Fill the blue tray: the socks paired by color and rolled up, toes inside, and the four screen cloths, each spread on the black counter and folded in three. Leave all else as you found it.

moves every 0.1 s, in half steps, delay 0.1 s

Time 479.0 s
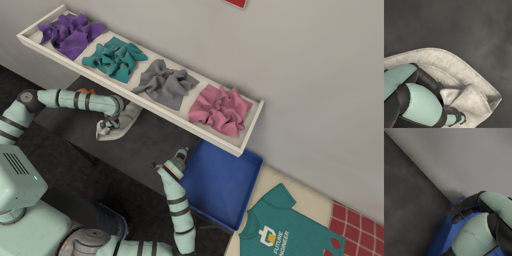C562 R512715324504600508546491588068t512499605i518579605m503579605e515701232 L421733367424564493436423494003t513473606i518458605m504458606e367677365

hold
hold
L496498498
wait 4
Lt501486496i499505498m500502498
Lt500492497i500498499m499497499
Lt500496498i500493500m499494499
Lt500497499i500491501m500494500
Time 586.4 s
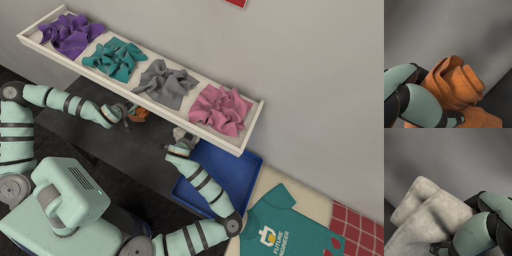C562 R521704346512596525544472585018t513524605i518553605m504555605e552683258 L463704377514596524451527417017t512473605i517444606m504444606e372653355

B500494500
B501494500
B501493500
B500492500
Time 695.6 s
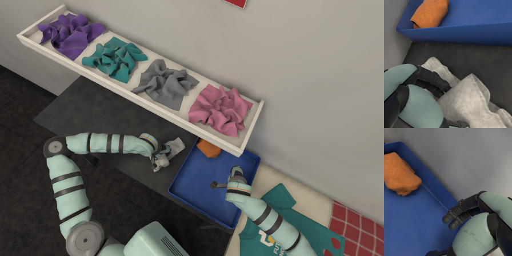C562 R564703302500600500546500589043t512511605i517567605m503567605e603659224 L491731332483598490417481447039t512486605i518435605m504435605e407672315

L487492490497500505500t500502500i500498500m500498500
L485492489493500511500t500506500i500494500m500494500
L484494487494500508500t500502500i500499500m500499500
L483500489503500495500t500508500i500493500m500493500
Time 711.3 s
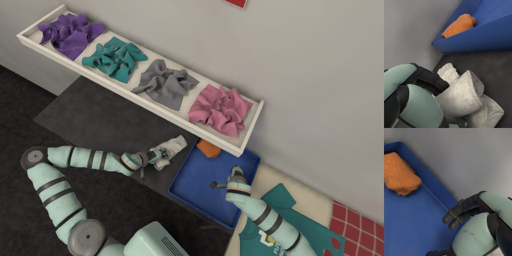C562 R564703302500600500546500589043t512511605i517567605m503567605e603659225 L489734330519597516424525440031t513480604i518438605m504436604e391675306

L499498498505500493500t500496500i500504500m500504500
L499498498505500493500t500496500
L500498497505500493500t500496500i500503500m500503500
L500498497506500495500t500496499i500504499m500503500
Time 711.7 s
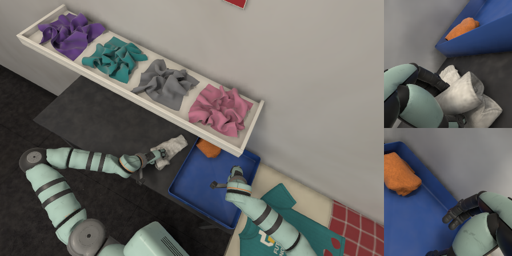C562 R564703302500600500546500589043t512511605i517567605m503567605e603659225 L489734331524595519425531441022t513476604i518442605m504440605e390677305

L500498497506500495500t500496499m500504500
L502498499503500495500t500496499i500503499
hold
L500498497502500499500i500502500m500502500
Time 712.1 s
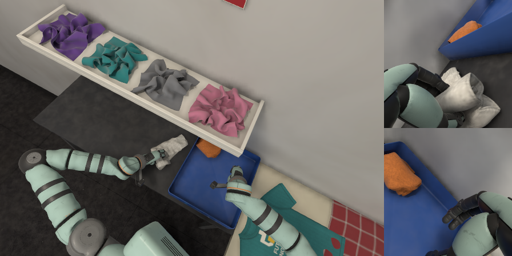C562 R564703302500600500546500589043t512511605i517567605m503567605e603659225 L489734331528593522427536442016t513473603i518445604m504444605e389678305

Lt500497500i500502500
Li500503500
Lt500497500m500502500
L500494500497500505500t500497499i500503499m500503499
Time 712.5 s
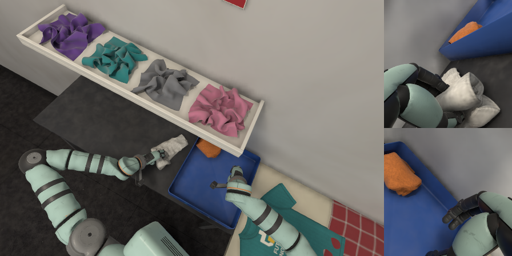C562 R564703302500600500546500589043t512511605i517567605m503567605e603659225 L489734331528593523427536442013t513472603i518447605m504445605e389678305

L503490503489500515500t500496499i499503499
L505486503482500523500
L506484500479498525500
L504482499479500525500
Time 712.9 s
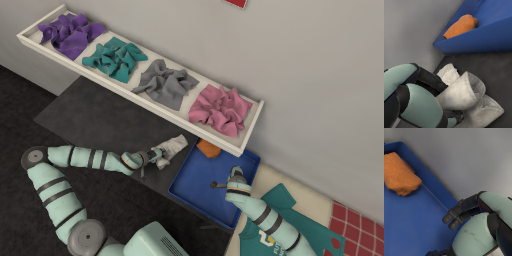C562 R564703302500600500546500589043t512511605i517567605m503567605e603659225 L489733331517598514424521439011t513471603i517448604m504447604e392675306

L503484500481500527500
L504486502481500527500
L506488500479500525500
L506490500479500525500
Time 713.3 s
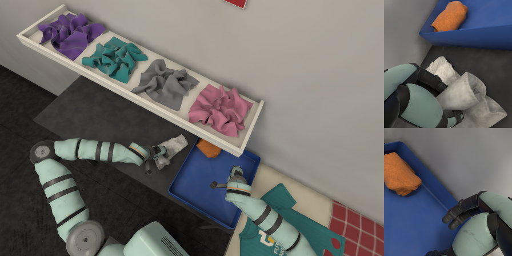C562 R564703302500600500546500589043t512511605i517567605m503567605e603659225 L490730331497600498422497438011t513471603i517448604m504447604e399672310

L504490502479500528500i500502500
L503490500479500528500
L504492499478498526500
L506492500478498526500i500502500m500502500e558486519
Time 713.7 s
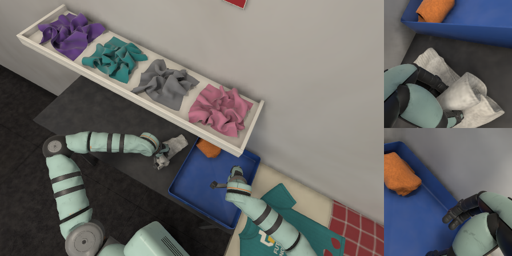C562 R564703302500600500546500589043t512511605i517567605m503567605e603659225 L490729331477596482425471441010t513470603i517448604m504447604e408669315

L504492502481500527500
L503494500481500527500t500496499i500502499
L503498500481500524500i500503499
L503500500482500523500
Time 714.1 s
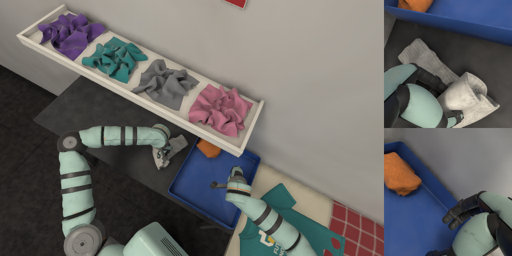C562 R564703302500600500546500589043t512511605i517567605m503567605e603659224 L490728332459585467434447447010t513470603i517449604m504448605e419667318

L503502500484498524500
L503502500482498523500m500502500
L502502499482500523500
L502502499482500523500t500496499
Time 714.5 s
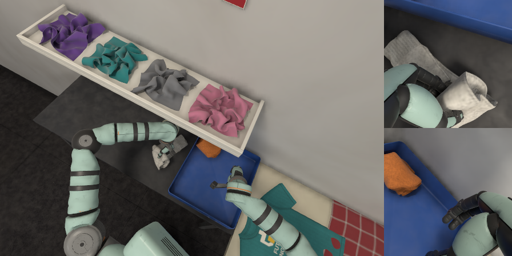C562 R564703302500600500546500589043t512511605i517567605m503567605e603659224 L491729332444569454446428457009t513470603i517449604m504448605e433667320

L503502500482498523500
L501504502487498519500
L501508502493500511500
L503512500t500495499i500503500
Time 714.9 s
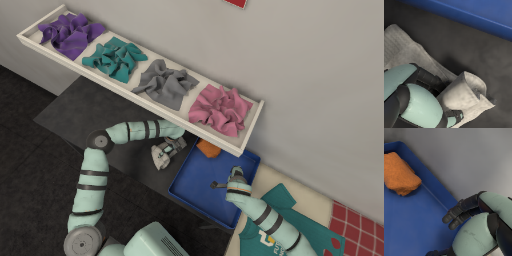C562 R564703302500600500546500589043t512511605i517567605m503567605e603659224 L491729332436556448457417464009t513470603i517449604m504448605e440668320

L504512502
L501508502m500502499
L500504500i500503499m500503499
hold
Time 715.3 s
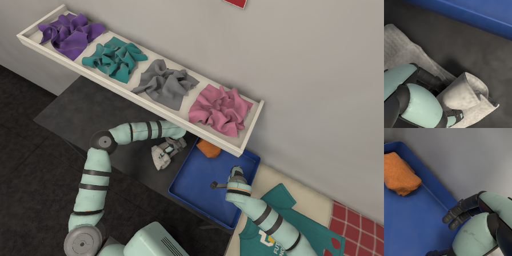C562 R564703302500600500546500589043t512511605i517567605m503567605e603659224 L492732333436556448457417464008t513470604i517450605m504449605e443670321

Lt500496499
Lm500501500
Lt500497499i500502500
L500496497502500499500
L502496499508500488500t500498500i500501500m500501500
L500496500518500477500t500502500i500499500m500499500
L500494500522500474500t500506500i500495500m500496500
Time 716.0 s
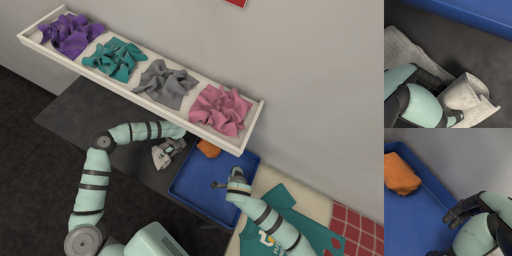C562 R564703302500600500546500589043t512511605i517567605m503567605e603659224 L492732333439562450452422460009t513471604i517450605m503449605e438669321

L503494500524500472500t499504500i500497500m500498500
L503494500522500471500t499507500i500494500m500494500
L501496502521500472500t500503500i500498500m500497500
L507496505521500475500t500507500i500493500m500493500
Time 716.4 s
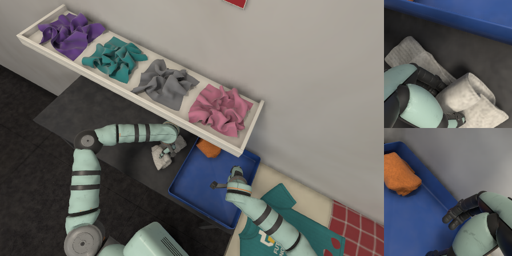C562 R564703302500600500546500589043t512511605i517567605m503567605e603659224 L493732334452579462439439450017t513476604i517446605m503446605e429669320

L511494507519500476500t500502500i500498500m500498500
L512496508519500476500t500507500i500493500m500494500
L512496508518500477500t500502500i500498500m500498500
L509496508514500483500t500507500i500493500m500493500
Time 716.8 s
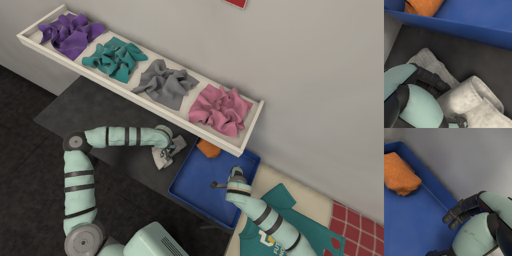C562 R564703302500600500546500589043t512511605i517567605m503567605e603659224 L496733336468591475430459442028t513481604i517441605m503440605e421670319

L507496505510500487500t500502500i500499500m500498500
L507496502508500491500t500506500i500495500m500495500
L505496503508500491500t500502500i500499500m500499500
L500494500511500485500t500503500i500497500m500497500
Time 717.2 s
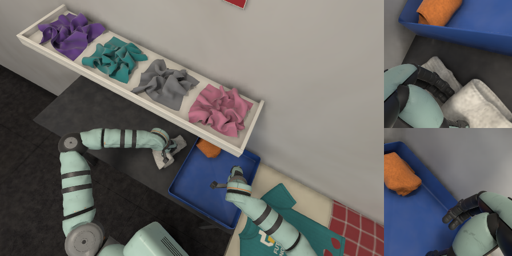C562 R564703302500600500546500589043t512511605i517567605m503567605e603659224 L499732338479596484426473439039t512487604i517435605m503435605e417672319

L496492495516500479500m500499500
L495490494519500476500
L495490494519500476500
L495490494519500476500e468504487
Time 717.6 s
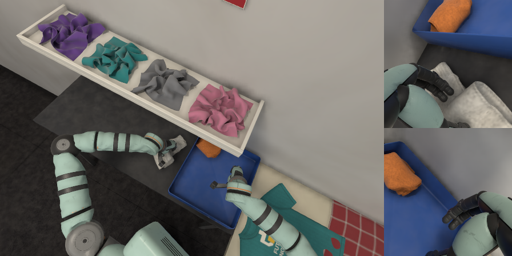C562 R564703302500600500546500589043t512511605i517567605m503567605e603659224 L499732338492600494423490437042t512488604i518433605m503433605e411673317

L495490494518500477500t500499500
L495490494518500477500
L495490494519500476500
L495492494520500478500i500501500m500501500
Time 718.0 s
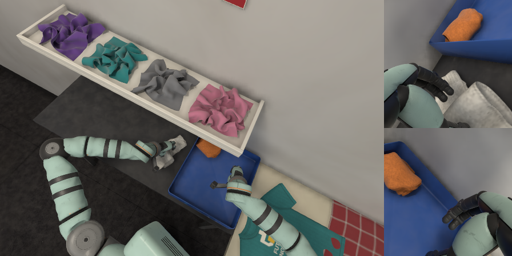C562 R564703302500600500546500589043t512511605i517567605m503567605e603659224 L498730338510599508424513437042t512488604i518433605m503433605e403674313

L495492494520500478500t500498500i500502500m500502500
L494496492516500481500t500495500i500505500m500505500
L489500491510500487500t500493500i500507500m500507500
L488500489508500491500t500489500i500511500m500511500
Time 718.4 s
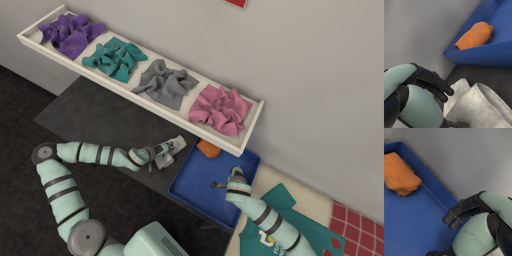C562 R564703302500600500546500589043t512511605i517567605m503567605e603659224 L497729337527594523428535440037t513485604i517436605m503436605e395678310

L488500489506500492500t500497500i500502500m500501500
L494498492495500504500t500501500i500501500m500501500
L499498498484500519500t500498500i500503500m500503500
L504496502481500527500t500498500i500503500m500503500
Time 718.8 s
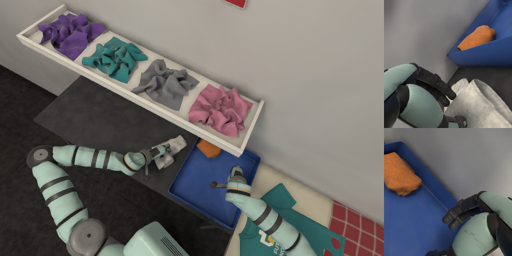C562 R564703302500600500546500589043t512511605i517567605m503567605e603659225 L495729336527594522428535440027t513481604i518441605m503441605e395677309

L506496500479500528500t501493499i500505499m500503499
L504496499476500528500t501492498i500506498m500503498
L503498500476500528500m500503499
L503498500478500526500t500495499
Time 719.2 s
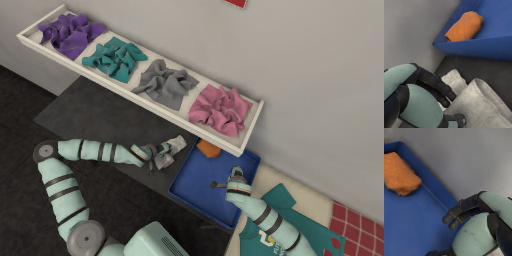C562 R564703302500600500546500589043t512511605i517567605m503567605e603659225 L495730336509599508424512437017t513475604i517446605m503445605e400674312

L503496500478500526500e547482518
L504498499478500526500i500501500m500501500
L504498499479500528500m500501500
L503500500479500528500
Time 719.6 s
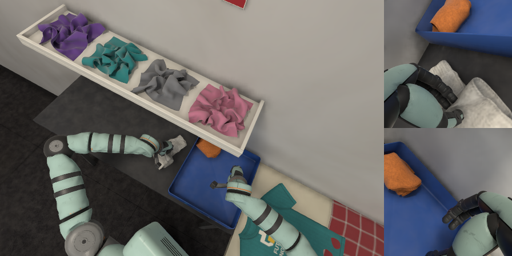C562 R564703302500600500546500589043t512511605i517567605m503567605e603659224 L496730336489599491424485437010t513471603i517449604m503447604e409670315

L504498502479500525500
L503498500487500516500t500501501i500500501
Lt500502501i500499501
Lt500503501m500500501
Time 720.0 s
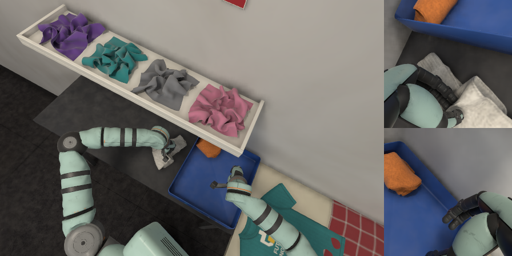C562 R564703302500600500546500589043t512511605i517567605m503567605e603659224 L496730336472593477428464441010t513471603i517450604m503448604e419669318

hold
hold
Lm500501500
L496498495503500497500t500501500i500499500m500500499
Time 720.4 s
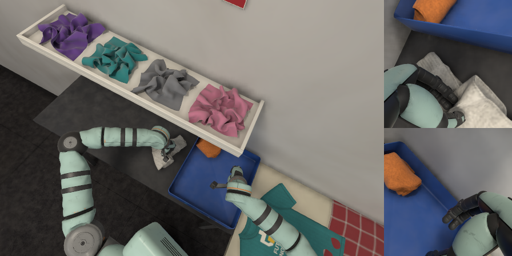C562 R564703302500600500546500589043t512511605i517567605m503567605e603659224 L496730336472593477428464441013t513474604i517449605m503448605e419669318

L491496489508500491500t500504500i500496500m500497500
L487496488513500484500t500505500i500494500m500495500
L484496487514500483500t500511501i500488501m500489501
L484498487514500483500t500505500i500494500m500495500
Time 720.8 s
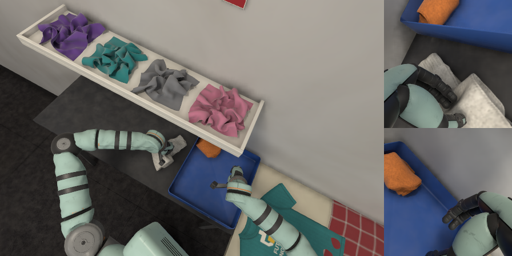C562 R564703302500600500546500589043t512511605i517567605m503567605e603659224 L494730334479597484426474439020t513477604i517445605m503445605e414669317

L486498486514500483500t500508500i500492500m500492500
L488500489515500480500t500502500i500498500m500498500
L491504492518500477500t500507500i500493500m500492500
L494506492519500476500t500503500i500497500m500497500
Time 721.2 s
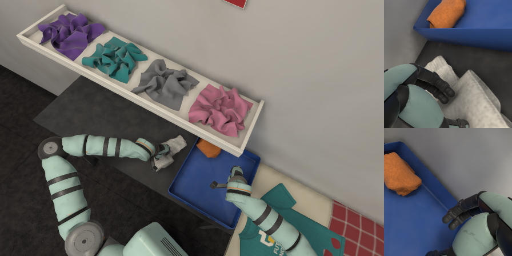C562 R564703302500600500546500589043t512511605i517567605m503567605e603659224 L492731333494600496423492436035t513484604i518437605m503437605e404670313

L494508492519500476500t500508500i500492500m500492500
L495508494521500475500t500503500i500497500m500497500
L495508494521500475500t500508500i500493500m500493500
L495506494517500480500t500509500i500494500m500493500
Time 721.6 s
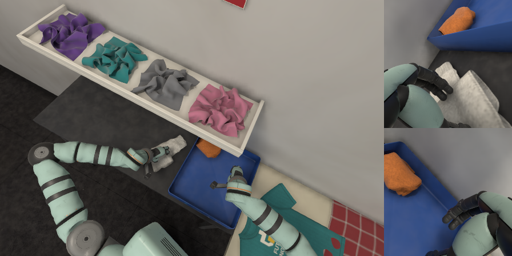C562 R564703302500600500546500589043t512511605i517567605m503567605e603659224 L491733332512599511424517437047t513490604i518430605m503431605e396674309

Lt500509500
Lt500508500i500497500
hold
Lt500505500
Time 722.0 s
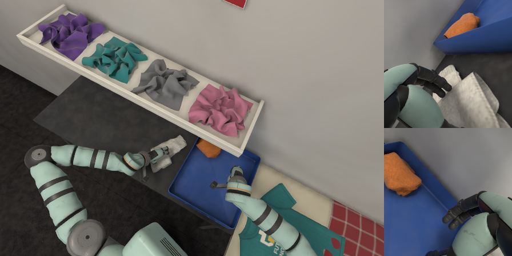C562 R564703302500600500546500589043t512511605i517567605m503567605e603659224 L491734332518597516425525438062t512499605i518425605m503424605e393676308

Lt500503500
hold
L500498497500502500500t500498500i500503500m500501500
L497496497497508503500t501492500i500505500m500503500
L493492498492512509500t501491501i500506501
L492488499492514512500t501492500i500505500m500503500
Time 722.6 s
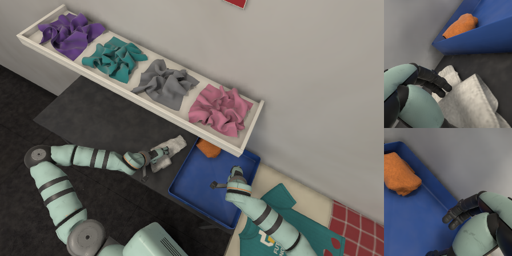C562 R564703302500600500546500589043t512511605i517567605m503567605e603659224 L491734332518597515423523440060t512498605i518427605m503425605e393675308

L492488499490514513500t500493500i500505500m500504500
L496492498489510517500i500504499
L499496498485504523500t500495499i500505499m500505499
L500498497485500526500i500504500m500505500
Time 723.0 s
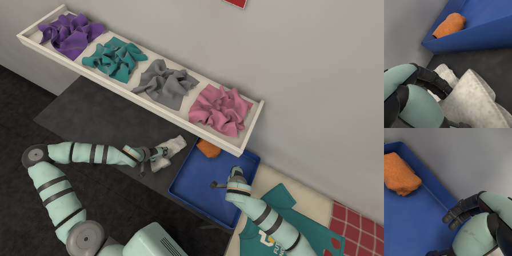C562 R564703302500600500546500589043t512511605i517567605m503567605e603659224 L489732332508600506416510446046t513489605i518433605m503429605e394672307

L500498497485500526500i500503500
L502498499483500527500t499500500i500501500m500502500e544486521
L500498497484500524500t499502500i500498500m500499500
L495498494493500511500t499509500i500490500m500493500
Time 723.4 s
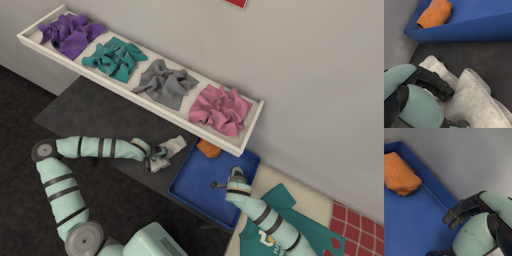C562 R564703302500600500546500589043t512511605i517567605m503567605e603659224 L488733331488599493416486447038t513486604i518437605m503434605e402670312

L489500491503500495500t500503500i500496500m500498500
L485500489508500488500t500507500i500492500m500494500
L485502489510500487500t500510500i500488500m500489500
L491504492510500484500t500511500i500484499m500485499
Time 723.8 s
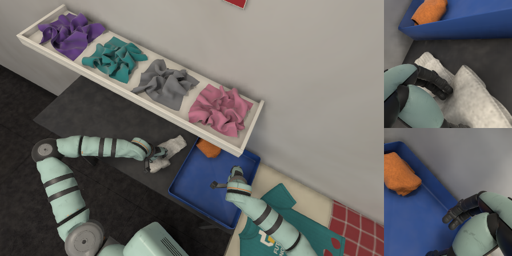C562 R564703302500600500546500589043t512511605i517567605m503567605e603659224 L486733330489599494416488447051t513492604i518429605m503428605e398670310

L493506495511500483500i500489499m500487499
L496506495513500481500i500494499
L497506497512500480500t500502500i500501501m500501501
L497506497512500480500i500503501m500504501
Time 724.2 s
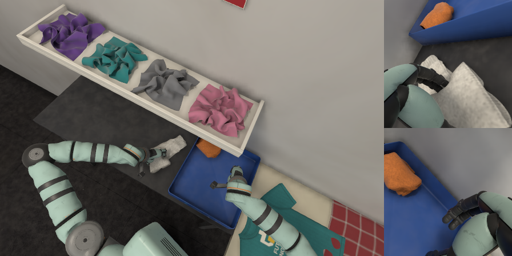C562 R564703302500600500546500589043t512511605i517567605m503567605e603659224 L485735329503600503416504446075t512502604i518415604m503414604e392672306

L496506495513500481500
L496502495508500488500
hold
Lm500501500
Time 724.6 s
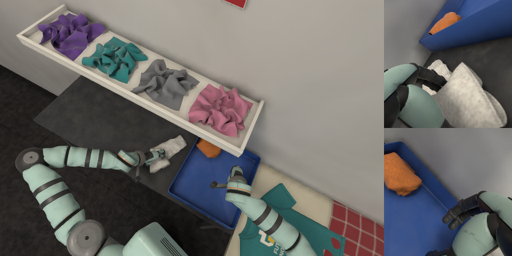C562 R564703302500600500546500589043t512511605i517567605m503567605e603659224 L485736329514599510417517447072t512503604i518418605m503418605e389673304

L502498499
Lt500497500i500502500m500502500
L502498499502500499500m500501500
L502496499502500496500t500492501i500505501m500502500
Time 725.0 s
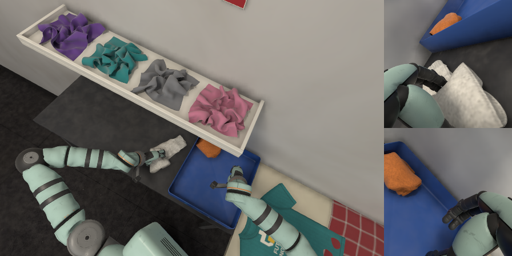C562 R564703302500600500546500589043t512511605i517567605m503567605e603659224 L485737329514599510417517447070t512501604i518419605m503419605e389673304

L503496500502500496500t501488501i500508501m500505500
L503498500503500497500t501487501i500509501m500506500
L504498499503500497500
L504496499t500492499i500506500m500504500
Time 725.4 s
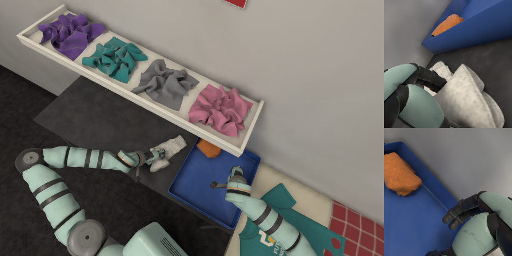C562 R564703302500600500546500589043t512511605i517567605m503567605e603659224 L486736330517598511417520448053t513490605i518427606m503423605e389674304

L506496500502500496500t500494499i500505499m500504500
Lt500493499i500507499m500506500
L503498500502500496500t500492498i500508498m500508499
L503496500503500495500t500491498i500509499m500509499
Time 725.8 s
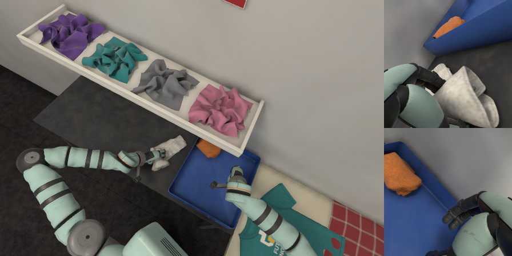C562 R564703302500600500546500589043t512511605i517567605m503567605e603659224 L487736330519597512418522448041t513484605i518432606m503428605e389674304

Lt500491498i500508499m500508499
L502496499503500497500t500493499i500507500m500507500
L503498500503500497500t500494499i500506499m500505500
L502498499502500496500t500494499i500505499m500505500
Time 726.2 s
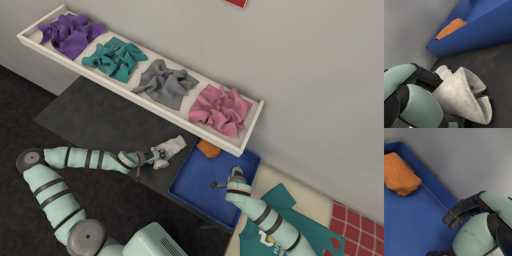C562 R564703302500600500546500589043t512511605i517567605m503567605e603659224 L487736331521597514418526448023t513475603i518441605m503437604e389675304

L502496499503500495500t500494499i500505499m500505500
L503496500i500505499
L503496500503500497500t501495499m500503499
L503496500503500495500t501495499i500505499m500503499
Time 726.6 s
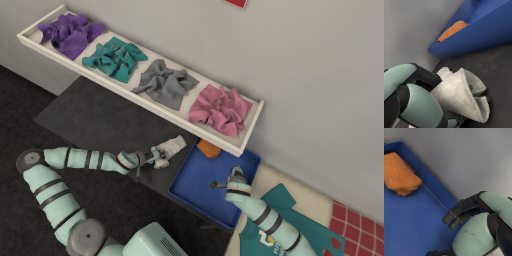C562 R564703302500600500546500589043t512511605i517567605m503567605e603659224 L488736331524596516419529449015t513471603i518445604m503443605e389676304

Li500505499m500503499
L502498499502500496500t500494499
Li500505499
Lm500502500
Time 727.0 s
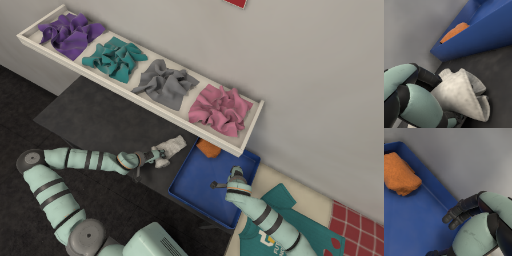C562 R564703302500600500546500589043t512511605i517567605m503567605e603659224 L488736331527595518420532449013t513471603i518446604m503444604e388676304

L500496497t501494498i499506499m500503500
hold
Lt501493498
Li500507498m500503499
R505496493 L502494499498500504500
R517496483 L504488502495498512500
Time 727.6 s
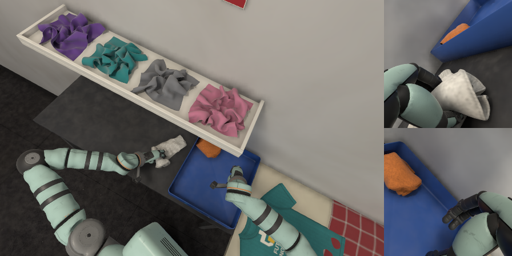C562 R564703302500600500546500589043t512511605i517567605m503567605e603659224 L489736331528594518420533449012t513470603i517447605m503446604e388677304

R528496477 L507484502490496519500
R531496474500502500500 L508482501487496522500
R529496473 L510482502485498523500
R529496473500500500500 L510482502484498521500t501492498
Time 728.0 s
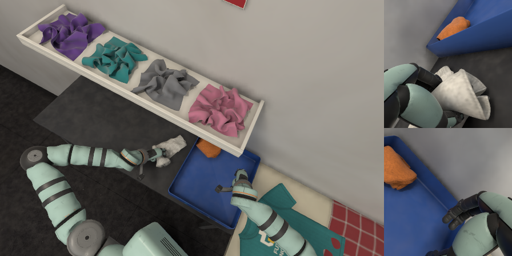C562 R569703298500600500547500588043t512511605i517567605m503567605e606660219 L489734332515598511418519446011t513471603i518447604m503446604e392674307

R529494473 L507482502484496521500
R531494474 L508484504484496524500e546480521
R532496473 L512488505482496525500t501491497m500503500
R532498473 L512488508482494525500i500506499
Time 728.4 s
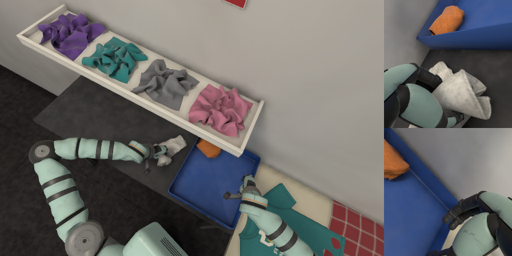C562 R576702293500600500547500588043t512511605i517567605m503567605e609661211 L491731333498600499418498443011t513471604i518448604m503447604e400670311

R531496474 L511486507481494527500
R531494474 L509488505481496527500i500507498
R531494474 L511488507482496525500t501490497m500503499
R529496473 L511490507482496525500i499507498
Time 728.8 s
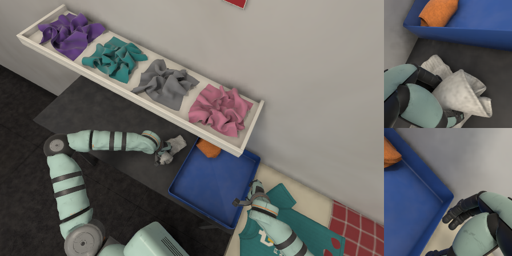C562 R584702287500600500546500589043t512511605i517567605m503567605e611663200 L493729334477596482424470442011t513471604i518448605m503447605e414666316

R528496474 L511492507482496525500
R526496478 L511496507482496525500
R523496481 L512500508481496524500
R521496482 L511502509479496525500
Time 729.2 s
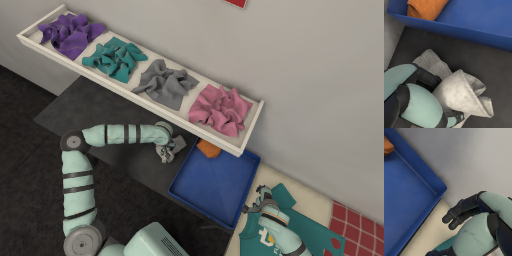C562 R590702282500600500547500589043t512511605i517567605m503567605e612663194 L495727336462587470432451445010t513471604i517449605m503448605e424665318

R521496482 L511502509479496525500
R520496480 L509502508481496524500
R520496480 L509502508481496524500m501503499
R520496480 L509502508481498524500
